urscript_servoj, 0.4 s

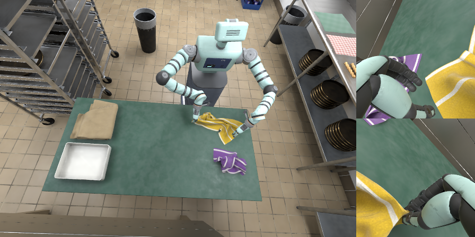R joints 94 60 -94 122 70 -94 138, 520 -166 49, 7 -2 -100, 96 -27 7, 0, tips 12 32 105, 18 43 106, 4 42 106. L joints 73 47 -47 80 98 -74 12, 631 123 87, 0 0 -100, -63 77 0, 34, tips 13 -16 104, 18 -63 105, 3 -63 106. Torso joints 183. Base. Camera 1022 -376 1147, -43 7 -90, 2 100 7
servoj([1.6423, 1.0557, -1.6397, 2.1261, 1.2161, -1.6450, 2.4095]) # right
rq_move(255) # right
set_thumb([0.012, 0.032, 0.105]) # right
set_index([0.018, 0.043, 0.106]) # right
set_middle([0.004, 0.042, 0.106]) # right
servoj([1.2688, 0.8128, -0.8207, 1.4009, 1.7170, -1.2875, 0.2011]) # left
rq_move(147) # left
set_thumb([0.013, -0.016, 0.104]) # left
set_index([0.018, -0.063, 0.105]) # left
set_middle([0.003, -0.063, 0.106]) # left
set_torso([0.183])
set_base([0.000, 0.000, 0.0000])

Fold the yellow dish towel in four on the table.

set_thumb([0.015, 0.056, 0.096]) # right
set_index([0.016, 0.027, 0.098]) # right
set_middle([0.004, 0.034, 0.102]) # right
servoj([1.3190, 0.6454, -0.8194, 1.1482, 1.7630, -1.2907, -0.0544]) # left
set_thumb([0.013, -0.016, 0.105]) # left
set_index([0.018, -0.063, 0.106]) # left
set_middle([0.004, -0.063, 0.105]) # left
set_base([0.000, 0.000, 0.0002])
